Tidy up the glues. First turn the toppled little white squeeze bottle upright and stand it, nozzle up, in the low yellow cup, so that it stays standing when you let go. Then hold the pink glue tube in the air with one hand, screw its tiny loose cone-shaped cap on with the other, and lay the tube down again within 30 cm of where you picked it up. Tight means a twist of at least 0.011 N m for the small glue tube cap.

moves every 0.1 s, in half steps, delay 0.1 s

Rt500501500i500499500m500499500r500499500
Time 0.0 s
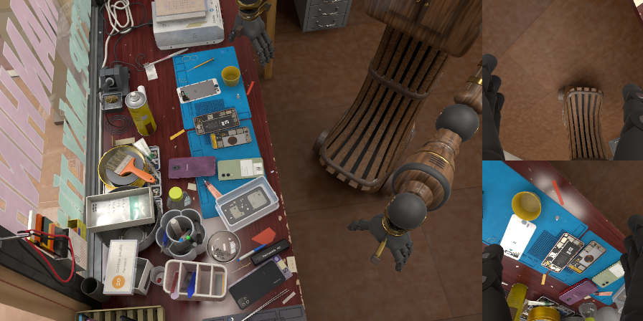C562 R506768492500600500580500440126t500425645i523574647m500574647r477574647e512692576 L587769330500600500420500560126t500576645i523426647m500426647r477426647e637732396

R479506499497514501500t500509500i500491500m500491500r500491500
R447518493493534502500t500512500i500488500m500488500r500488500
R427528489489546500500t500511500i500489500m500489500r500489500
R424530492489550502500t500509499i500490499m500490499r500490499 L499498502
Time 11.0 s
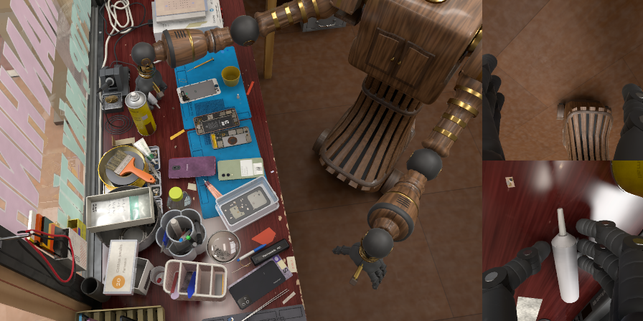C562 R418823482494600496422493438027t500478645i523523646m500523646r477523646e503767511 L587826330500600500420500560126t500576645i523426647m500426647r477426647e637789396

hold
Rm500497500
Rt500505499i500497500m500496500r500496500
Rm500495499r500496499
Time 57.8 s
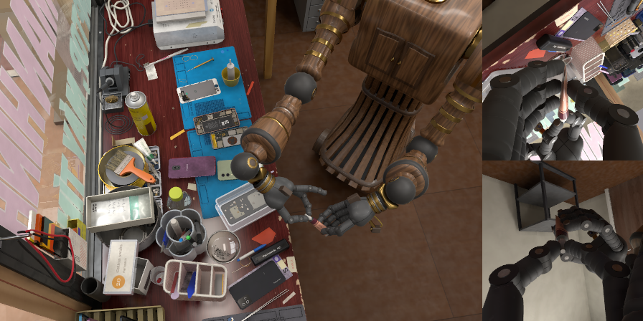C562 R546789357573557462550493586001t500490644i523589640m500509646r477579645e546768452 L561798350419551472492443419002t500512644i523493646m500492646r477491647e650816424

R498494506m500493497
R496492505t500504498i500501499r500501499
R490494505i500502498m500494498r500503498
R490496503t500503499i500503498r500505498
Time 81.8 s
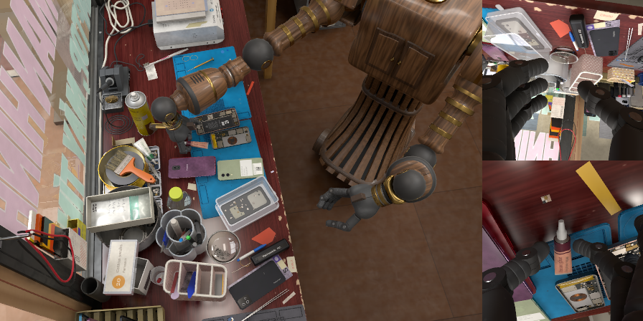C562 R453822436519598508504491600024t500477644i523579645m500519646r477577645e513761480 L561780354426567493514506401031t500525645i523476646m500476647r477476647e640801407

R502450494491500514500i500513492m500502500r500514492
R502438488487502518500i500514492r500514492
R504430478483502523500i500513491r500516490
R505428470482500525500i500512491m500501500r500513492
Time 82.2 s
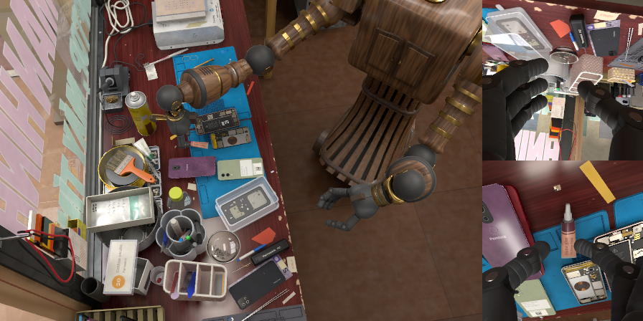C562 R453810433506600499505500600025t500477645i523592638m500520646r477590638e515773484 L560780354426567493514506401031t500525645i523476646m500476647r477476647e640801407

R504438472485498522500i500506495r500510493
R506454479487500517500r500505496
R502474488492500510500i500504496r500502498 L500498500
R497492497
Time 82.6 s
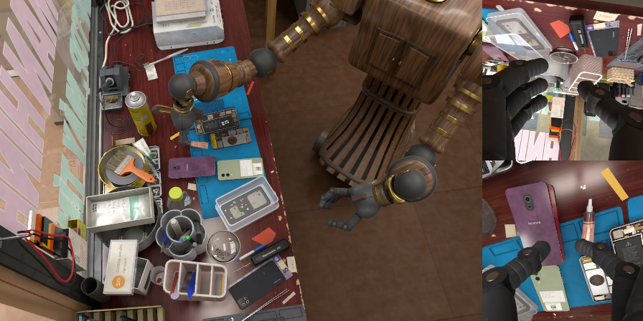C562 R454798427491599488504512599025t500478645i523598633m500521647r477601630e517778485 L561780354426567493514506401031t500525645i523476646m500476647r477476647e640801407

L497500501
R499498502r500502498
Ri500507494r500503497
R501498503 L500498500
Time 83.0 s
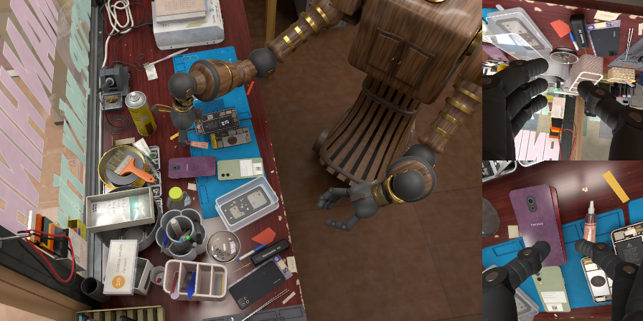C562 R454797427490599488504512599025t500478645i523597634m500521647r477600631e517778485 L561780354426567493514506401031t500525645i523476646m500476647r477476647e639801407

Ri500504496
Ri500502498
R503498499r500504497 L504498501
hold
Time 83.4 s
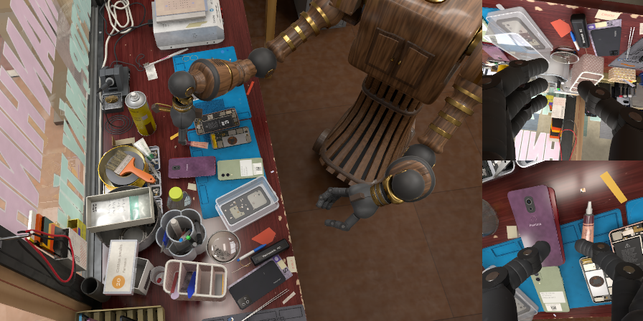C562 R454797428490599488504512599025t500478645i523602629m500521647r477600631e517778486 L560780355426567494514506401031t500525645i523476646m500476647r477476647e639801407

Rr500503498 L503500497
hold
hold
Rr500499501
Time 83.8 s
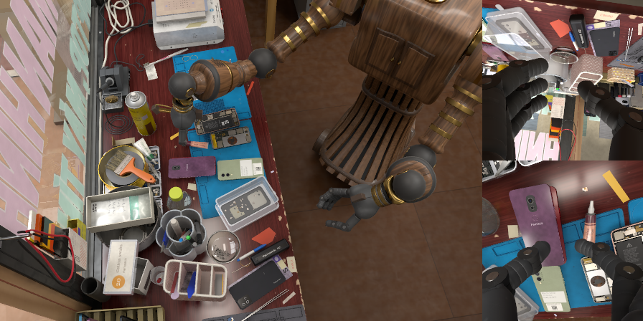C562 R454798427491599488504512599025t500478645i523603629m500521647r477603629e517778485 L561780354426567493514506401031t500525645i523476646m500476647r477476647e640801407

hold
L499500502
hold
hold
hold
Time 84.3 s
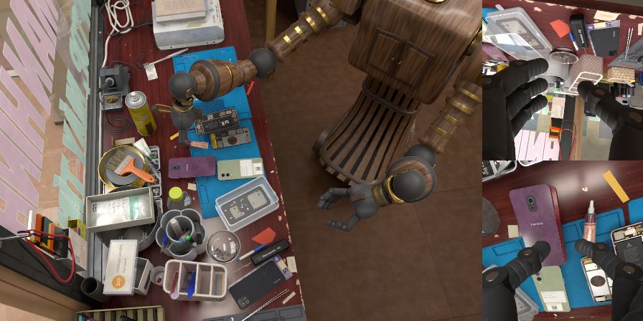C562 R454798427490599488504512599025t500478645i523603629m500521647r477602629e517778485 L561780354426567493514506401031t500525645i523476646m500476647r477476647e640801407

hold
hold
hold
L500498500
R500498500
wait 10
R501498503 L501498503
done
